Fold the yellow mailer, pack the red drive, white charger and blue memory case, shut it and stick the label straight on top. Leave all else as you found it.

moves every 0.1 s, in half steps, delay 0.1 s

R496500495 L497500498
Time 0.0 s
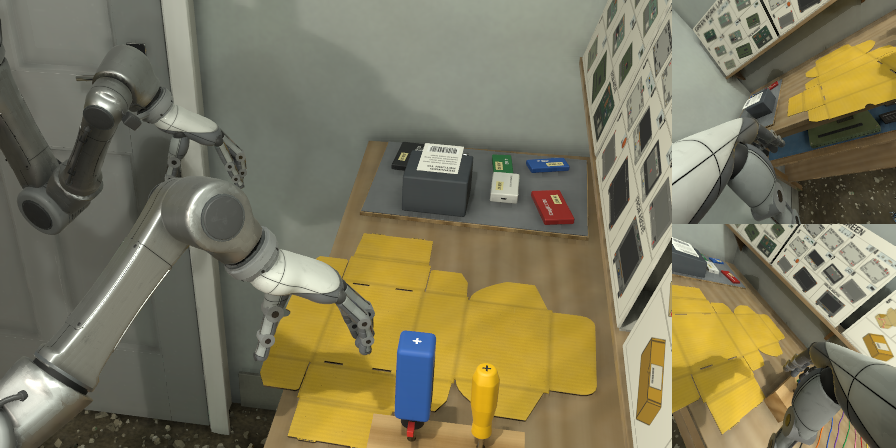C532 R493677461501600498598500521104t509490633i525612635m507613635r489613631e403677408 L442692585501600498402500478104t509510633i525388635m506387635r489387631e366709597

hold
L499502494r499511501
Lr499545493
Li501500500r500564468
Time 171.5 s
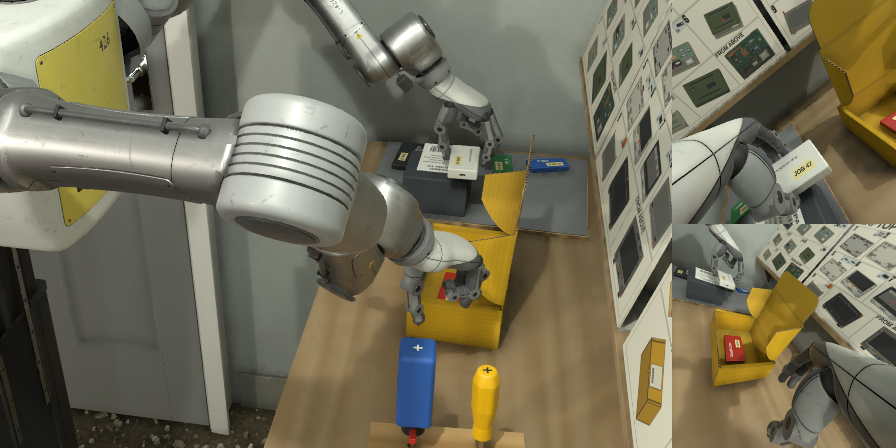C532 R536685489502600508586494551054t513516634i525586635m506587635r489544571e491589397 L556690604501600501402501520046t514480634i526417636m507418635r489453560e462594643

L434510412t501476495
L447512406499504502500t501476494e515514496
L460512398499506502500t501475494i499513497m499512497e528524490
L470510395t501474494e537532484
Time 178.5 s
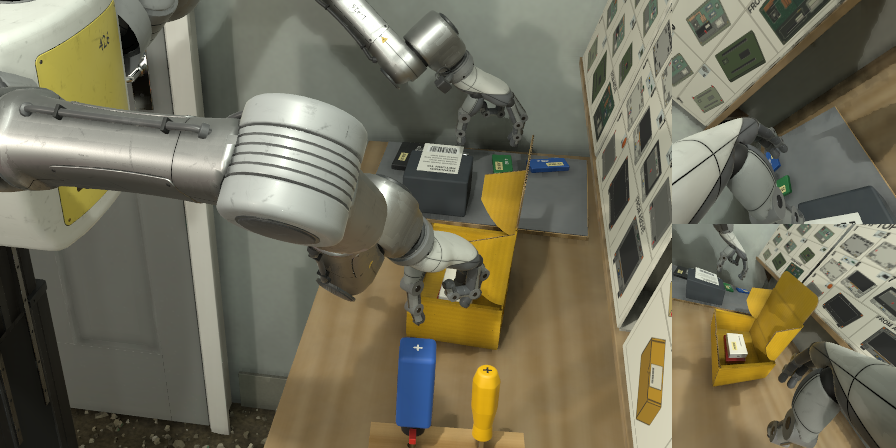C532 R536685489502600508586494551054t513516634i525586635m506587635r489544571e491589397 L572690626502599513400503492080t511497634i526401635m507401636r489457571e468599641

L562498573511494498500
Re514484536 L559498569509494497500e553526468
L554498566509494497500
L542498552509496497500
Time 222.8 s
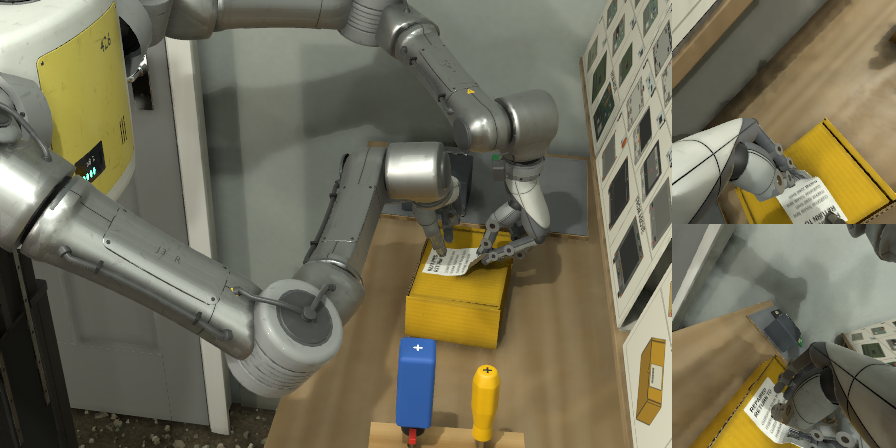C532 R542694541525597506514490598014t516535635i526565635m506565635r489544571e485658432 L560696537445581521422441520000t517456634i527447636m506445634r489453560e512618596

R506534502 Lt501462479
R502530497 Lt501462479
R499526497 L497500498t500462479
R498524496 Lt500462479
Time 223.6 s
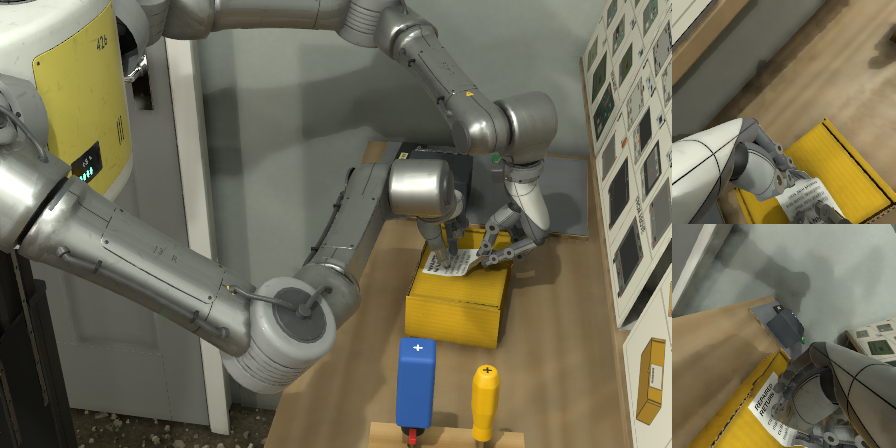C532 R544700542526596506514490598013t516536634i526565635m506565635r489544571e484660436 L560697537445581521422441520000t518456634i527446636m506445634r489453560e512619596

Rt500499501 Lt500462479
Lt499471485i494515493m500512493
Rt500501500i500499500m500499500 L498500499494496501500t499490496i498505498m500504498
Rt500506498i499497499m500497499r500500498 L500500500489494502500t500501500i501500500m499500500
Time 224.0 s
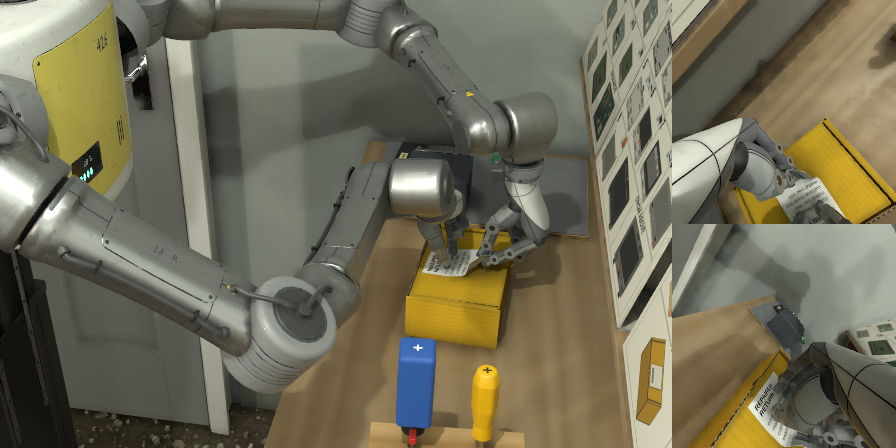C532 R544700543526596506514490598013t516536634i526565635m506565635r489544571e484660436 L560697537445581521422441520000t518456634i526446636m508445634r489453560e512619596

Rt501509498i499496499m500496499r500500497 L496500502486494495500i501499500m498499500
Rt500508498r500500497 L495500504486496488500m499498500
Rt500509498i500497499m500497499r500500497 L492500504485498480500t500500499i500499500
R497522501t500506499i500499500m500499500r500500497 L492502504482498476500t500502499i500497500m499496500
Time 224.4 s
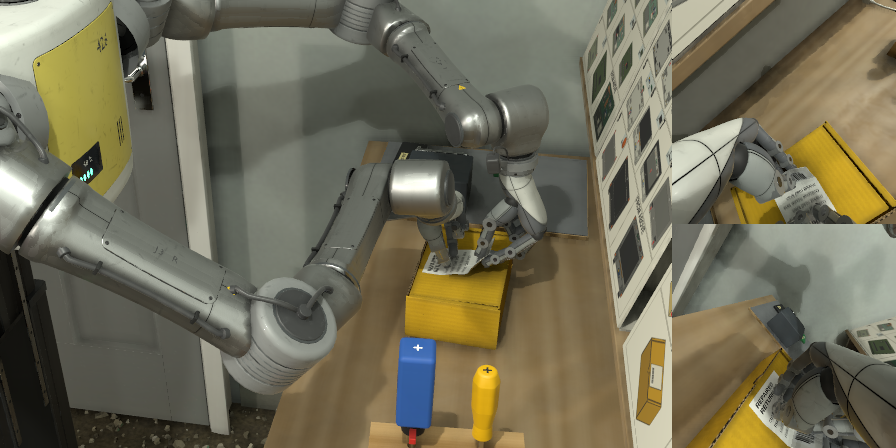C532 R544700542526596505515491598006t517539633i525562634m506562634r489544568e484660436 L559697537449585511418448523000t517458634i527444636m506444634r489453560e509620601

Rt500504500m500501500r500500497 L492502504479498474500t499506500i501492500m500492501r500502503
Rt499500501i500502501r500500497 L491502506477498473500t498509501i500488500m500486501r500503507
Rt499498501m500502501r500501497 L491504506477496473500t499509501i500488500m501484501r500503507
Rt499497501i501504501m500502501r500501499 L494506506477494473500t499505500i500493499m501487500r500502507
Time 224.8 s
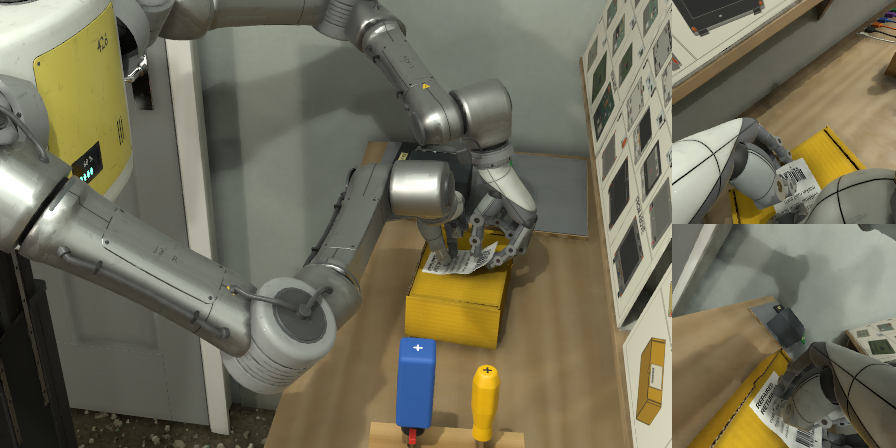C532 R544701542526596506514490598002t517542632i525560634m506562634r489544564e484660436 L558697538466594498410468528014t516465634i528434636m506434635r489456565e501622612

Rt499496501r500501501 L498508503479494474500t500501500i498497499m501493501r500501505
Rm500502500r500500503 L503508499481496478500i498498499m500503500
Rt499495502r500499503 L509508497485496483500i498497500m500506500
Ri500504501r500499503 L518508495490496486500t500497500m500501500
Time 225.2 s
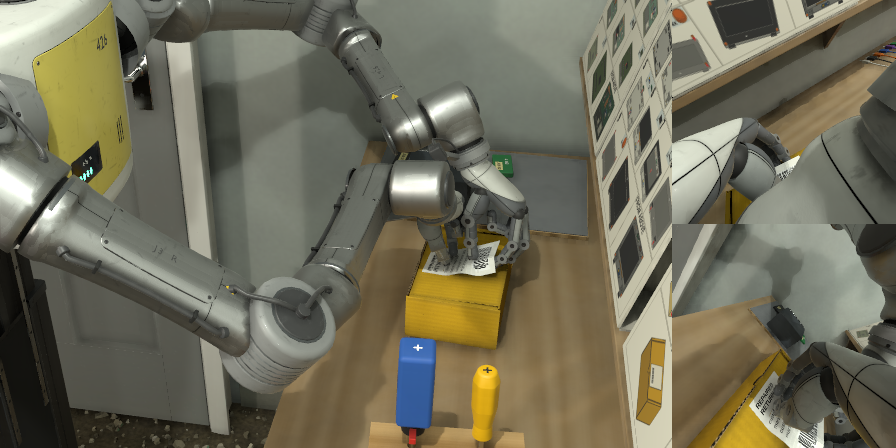C532 R544701543526596506514490598004t517542632i525561634m506564635r489545565e483660436 L559698538483597483405488528021t516467634i525433634m507427635r489457571e492627621

L522508493492498490500t501492498i500503500m500501499r500499499e490506508
L522506493494498494500t501491498i500505500r500500497e498498503
Rr500500501 L513504495t500503500i501500500m500503500r500500501
Li500499501
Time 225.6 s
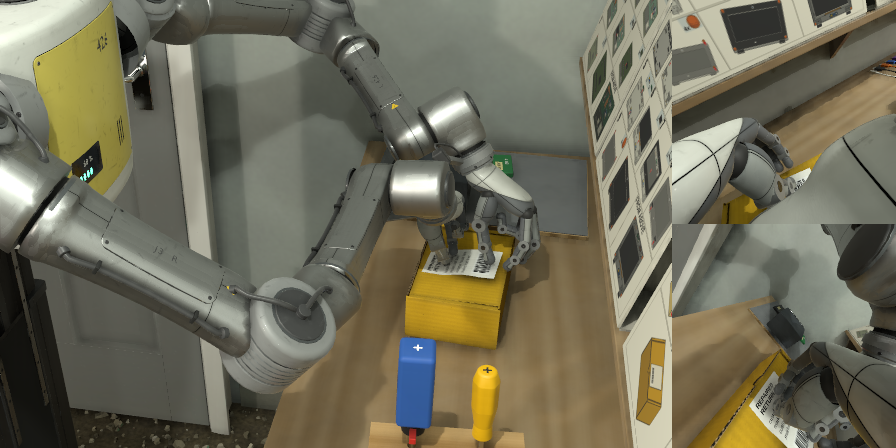C532 R544701543526596506514490598006t517542632i525563634m506565635r489544568e483660436 L564699536489597478404495527013t517460633i525433635m507429634r489457569e491631621

Rt499496501 Lm500502501
L498502499
hold
Rt499499501i501500500m500499500r500500499
Rt499502500i500499500m500497499r500501497 L499504497
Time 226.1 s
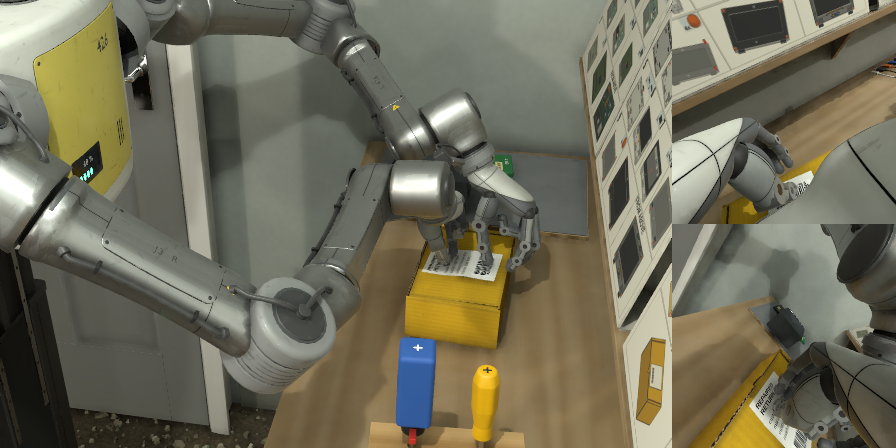C532 R544701543526596506514490598006t517542632i525563634m506565635r489544568e483660436 L564699536489597478404495527020t516467634i525432636m507431635r489457572e491631620

Rt500503500i500498500r500500497
Rt499502500r500500497 L498504499
Rt499500500i500499500r500501497
Rt499498501i500501500m500501501
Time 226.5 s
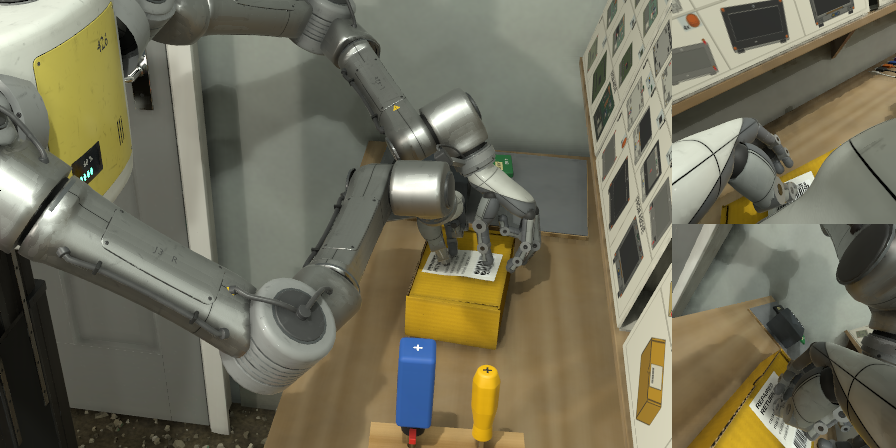C532 R544701543526596506514490598004t517542632i525563635m506562634r489544565e483660436 L564699536489597478404495527020t516467634i525432636m507431635r489457572e491631620

Rt499497501m500502501r500501499
R497516498t499497501r500500501 L499502502t499503500i500496500m500497500
R497506498t499494502i500503501m500503501r500499504 L502500508t499507500i500493500m500493500
R497498498t498492502i501504501m500504501r500498507 L504494522501500498500t498510500i500490500m500490500
R497488498t498491502i501505501r500499507 L507486536502500494500t498511500i500489500m500489500
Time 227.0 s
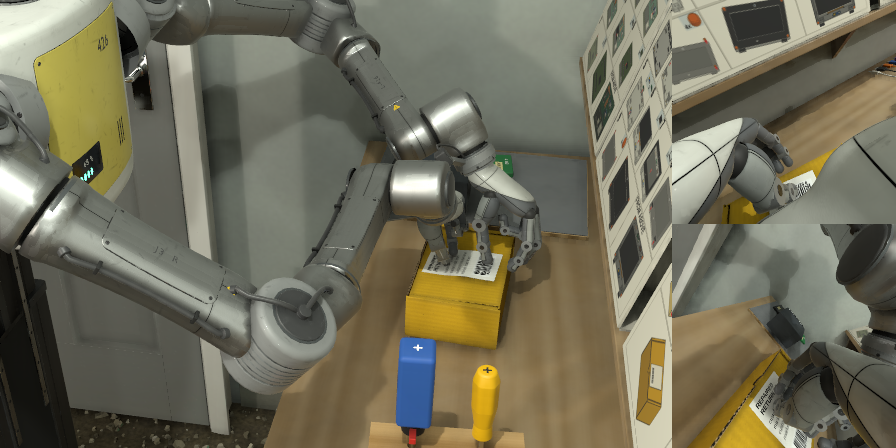C532 R544701543526596506514490598006t517542632i525563635m506564635r489545565e484660436 L565699537489597478404495527025t515470634i525428636m507428635r489457572e491631621

R511486491t498491502m500503500 L506478548503500492500t498511500i500489500m500489500
R537488484t499496501r500500502 L507474558504500493500t498511500i500489500m500489500
R546504483t500499500 L505472564509500494500t498511500i500489500m500489500
R528520490 L503472567514502493500t498511500i500489500m500489500
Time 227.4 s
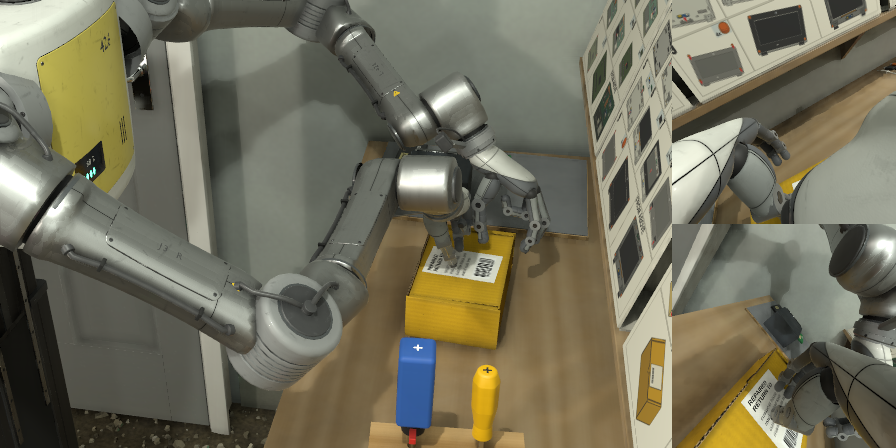C532 R547698542525597506514490598020t515532635i526568636m506568635r489544571e485658436 L567694547494598480404499526052t513483634i525415636m507415635r489457572e487626626

R508526496 L497470565519504493500t498510500i500490500m500490500
R498518496 L493468563521506495500
R499512497 L489468563519506493500
R498498499 L486468560514506493500
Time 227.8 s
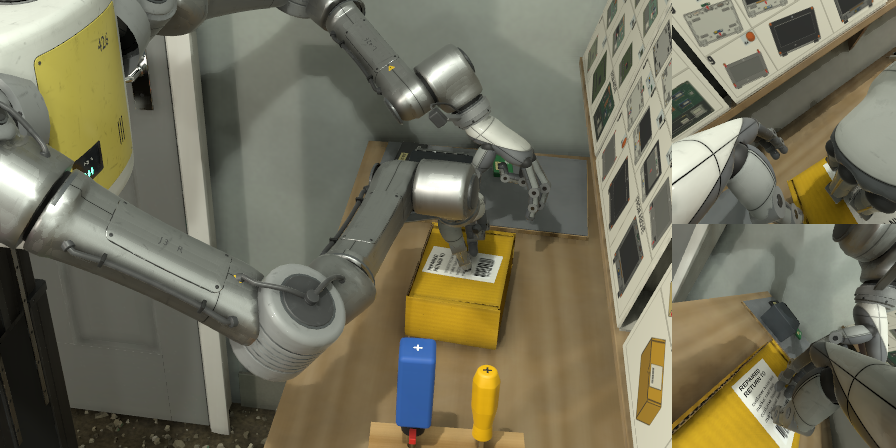C532 R551700540526596506514490598018t516534634i526568636m506568635r489543572e486656437 L567688562498600491404501529077t511496634i525402636m507402635r489457572e482617632

R516490494 L472468556508506491500e451444537
R546486485 L458466551502506489500
R551498481 L447464546498506489500
R531518487 L444464544496508488500
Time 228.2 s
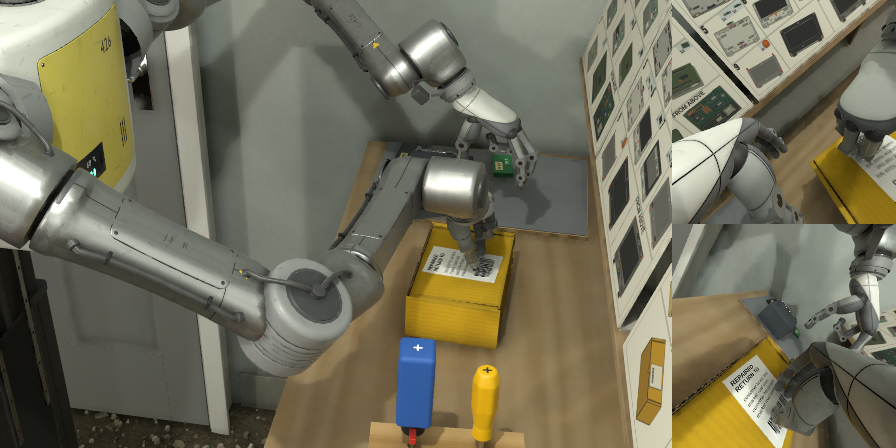C532 R556699539525597506515490598019t516533634i526568636m506568635r489543572e488654437 L563681575505600498406506533079t511497634i525401636m507401635r489457572e472607639

R507526493 L445468542496508488500
L451472537495506489500
R498512496 L464484529496504492500
R498496499 L476494518498504496500
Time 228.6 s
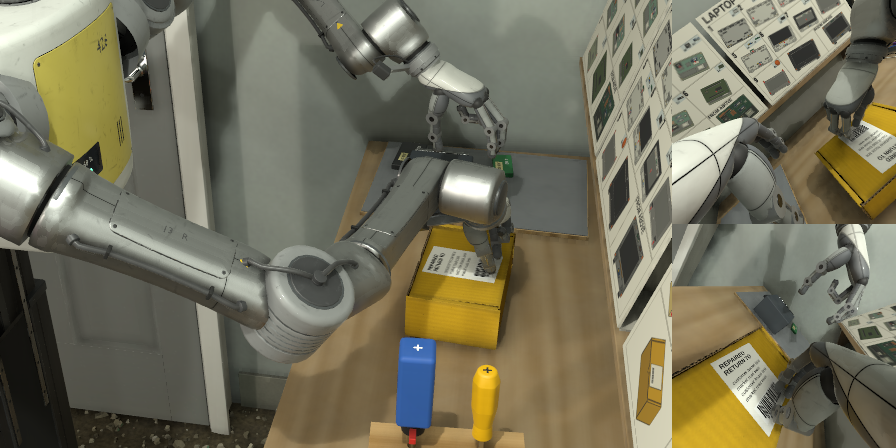C532 R560700538526596506514490598017t516535634i526568636m506568635r489543572e489652439 L553672584515599495408516537079t511497634i525401636m507401635r489457572e458596645

R498488499 L487498508
Rt500498501
hold
R493498496t500501500
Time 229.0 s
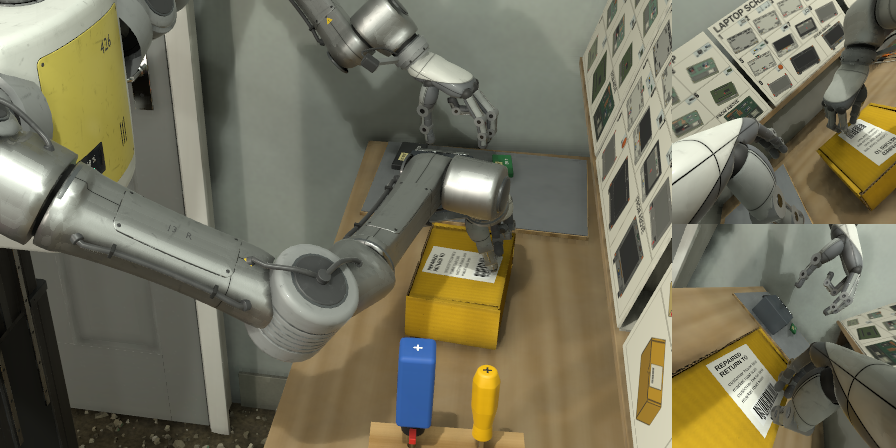C532 R561698538525597506515490598019t516533634i526568636m506568635r489543572e489651439 L551671587516598493409518538079t511497634i525401636m507401635r489457572e453592646

Rt500501500
R493498496499502502500t500498500i500503500m500503500
R490494490499508504500t499494500i500506500m500506500
R480484479502516508500t498490500i500509500m500509500
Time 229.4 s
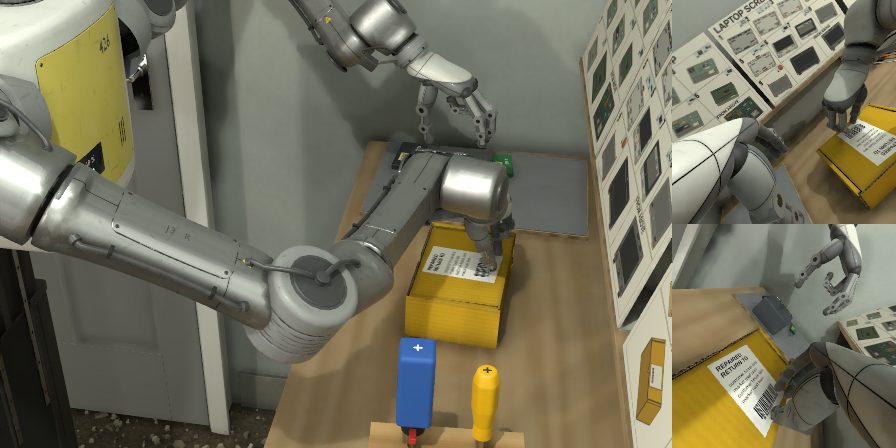C532 R560698538525597506515490598020t516533635i526569636m506569635r489543572e489651438 L550671586516598494409518538079t511497634i525401636m507401635r489457572e453592646

R468472469503524514500t498489499i500511500m500511500 L495502497
R461464461504530519500t498489499i500511500m500511500 L493502496500500500500
R459462458503534521500t498489499i500511500m500511500
R457464456503534521500t498489500i500511500m500511500
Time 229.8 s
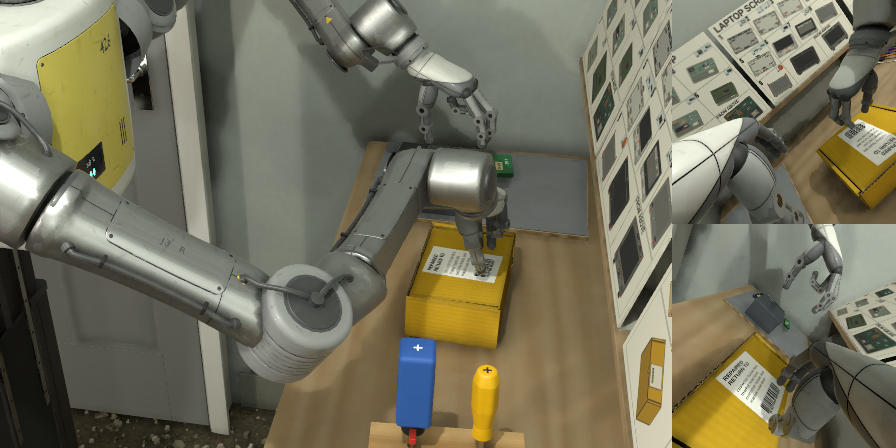C532 R555692532517598504531491595044t514521634i526581636m506581635r489543572e487654432 L550671586516598493409518538079t511497634i525401636m507401635r489457572e453592646

R455462455503534521500t498488500i500511500m500511500
R452460446503536517500t498489500i500511500m500511500
R447456435504538508500
R441454426506540499500
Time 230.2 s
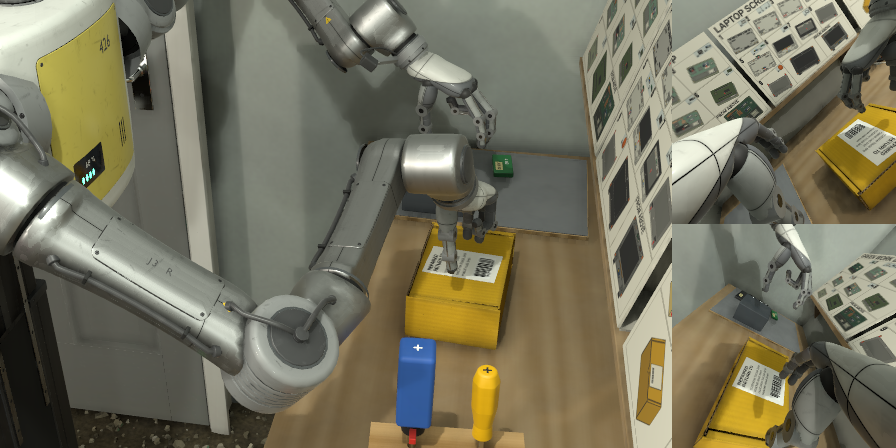C532 R546684523505600504555494584072t511507634i526595636m507595635r489543572e484658423 L550671587516598493409518538079t511497634i525401636m507401635r489457572e453592646

R437454421505540496500
R437456421505538496500
R441458426505538496500 L497502498
R451464438503532495500
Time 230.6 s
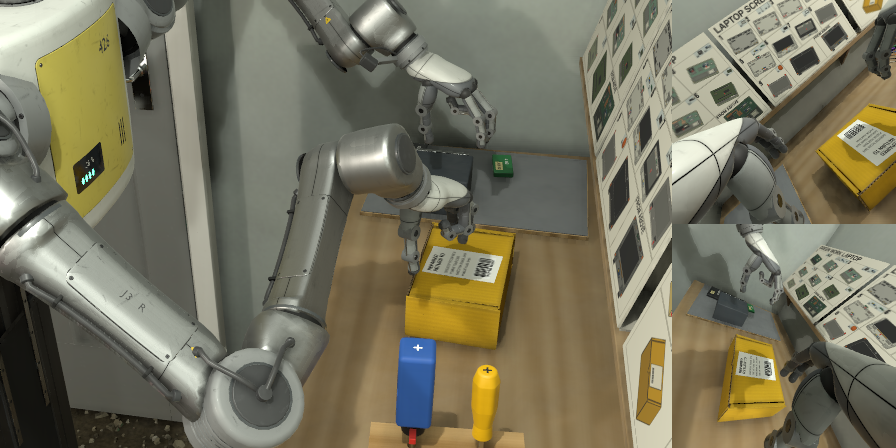C532 R534674508509599507575489565079t511503634i526599636m507599635r489543572e474666411 L550671586516598493409518538079t511497634i525401636m507401635r489457572e453592646

R465476455501522498500
R479488474500514500500
R490496486
hold
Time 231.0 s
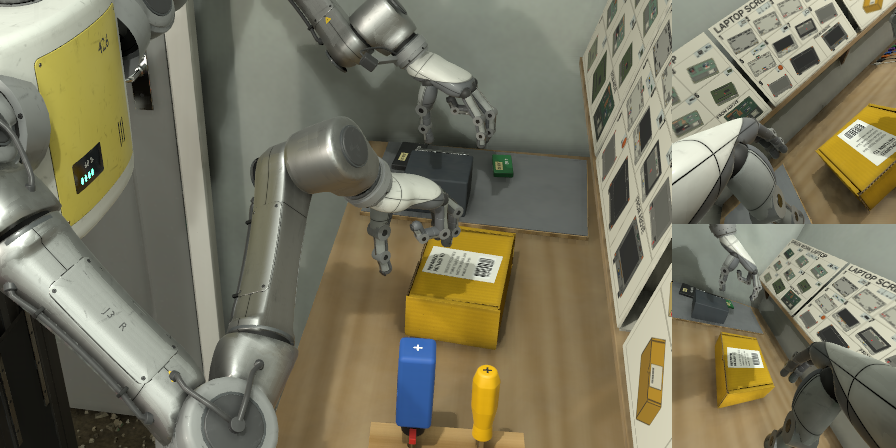C532 R527668498512599508585485550079t511503634i526599636m507599635r489543572e469669407 L550671586516598493409518538079t511497634i525401636m507401635r489457572e453592646

hold
R498502499
hold
hold
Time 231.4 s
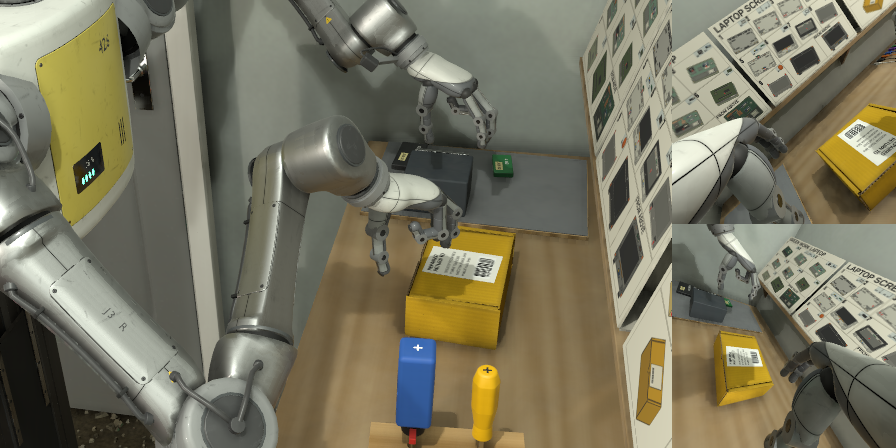C532 R526668498512599507586486549079t511503634i526599636m507599635r489543572e469669407 L550671586516598493409518538079t511497634i525401636m507401635r489457572e453592646

hold
hold
hold
hold
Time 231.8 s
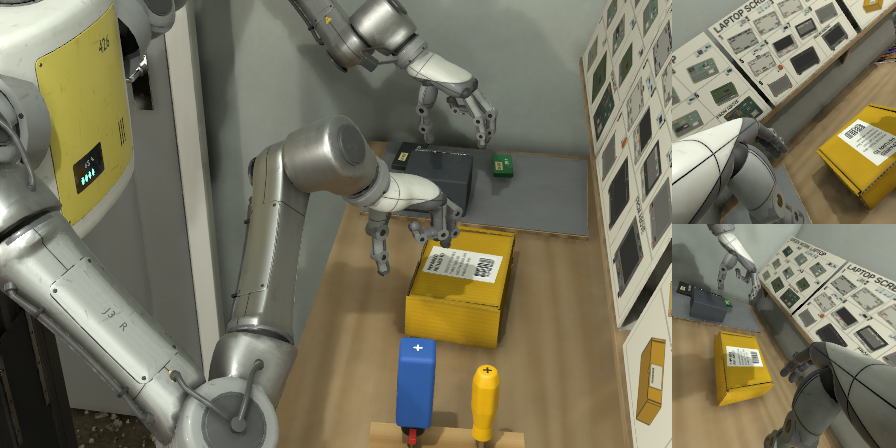C532 R526668498512599507586486549079t511503634i526599636m507599635r489543572e469669407 L550671586516598493409518538079t511497634i525401636m507401635r489457572e453592646

done
